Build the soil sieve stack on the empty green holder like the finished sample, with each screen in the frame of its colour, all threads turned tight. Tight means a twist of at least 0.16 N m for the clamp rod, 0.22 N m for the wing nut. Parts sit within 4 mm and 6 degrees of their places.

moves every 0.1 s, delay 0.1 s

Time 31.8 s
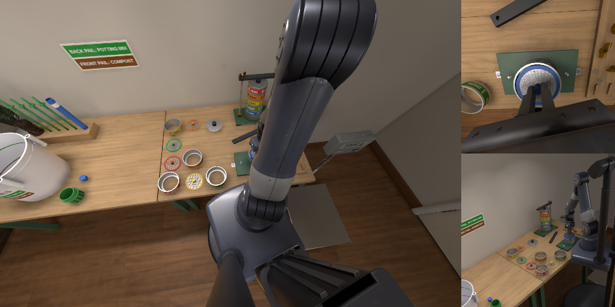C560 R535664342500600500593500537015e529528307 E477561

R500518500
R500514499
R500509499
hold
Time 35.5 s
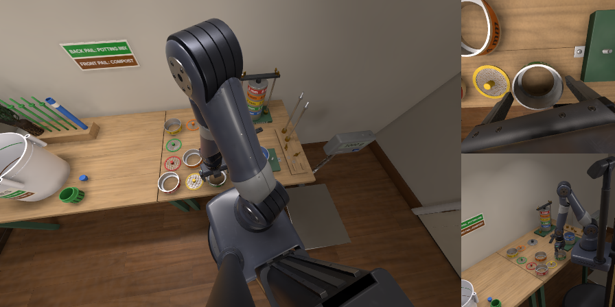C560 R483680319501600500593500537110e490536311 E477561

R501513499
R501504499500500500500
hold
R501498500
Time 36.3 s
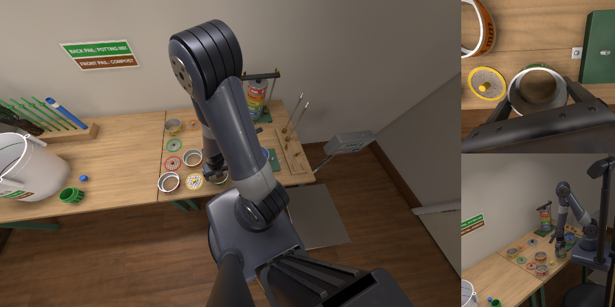C560 R486678320500600500593500537099e491537314 E477561

R538458514
R543460516
R548465519
R551472522
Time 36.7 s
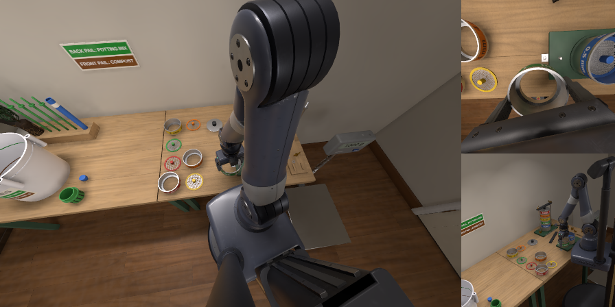C560 R502660326499600500593501537099e514525298 E477561

R553482525
R552491526
R546498523
R539503519
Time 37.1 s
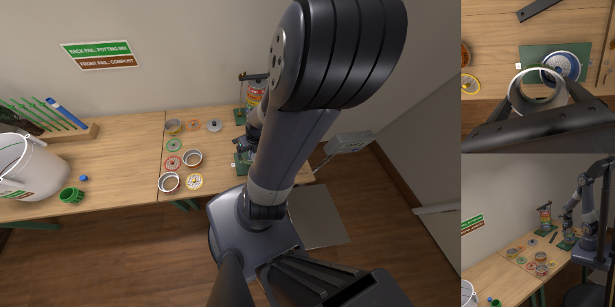C560 R525653337499600500593501537099e523523291 E477561

R526508513
R516509509
R508506505
hold
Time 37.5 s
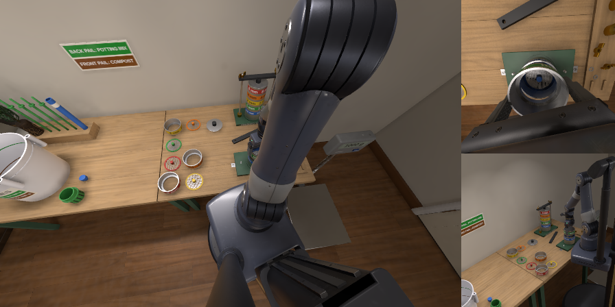C560 R535656342500600500593500537099e527525299 E477561

hold
hold
R500503500
R499505500
R499506500
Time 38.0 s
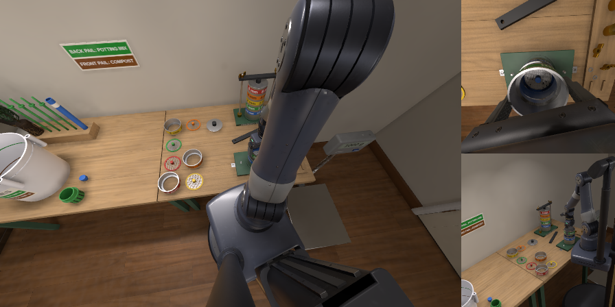C560 R535657342500600500593500537099e528525300 E477561

R500506499
R501507500
R501508500
R500507500
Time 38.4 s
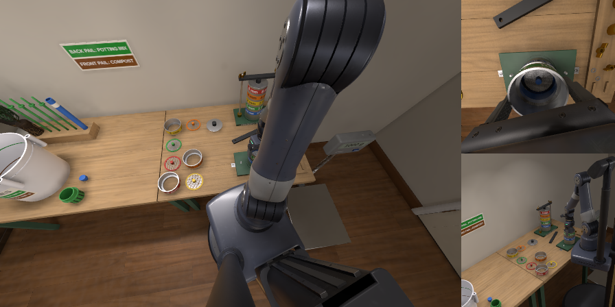C560 R535660342500600500593500537099e528526304 E477561

R500506500
hold
hold
hold
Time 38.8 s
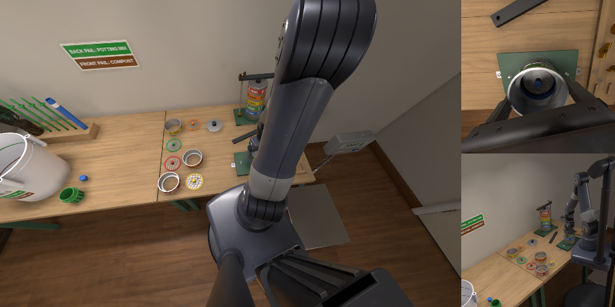C560 R535663342500600500593500537099e529527307 E477561

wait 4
R500500500500500500511
hold
hold
hold
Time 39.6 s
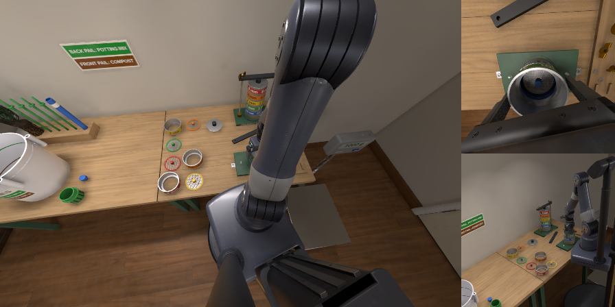C560 R535663342500600500593500537110e529528307 E477561

R500495500
R500483500
R498471500
R495463500
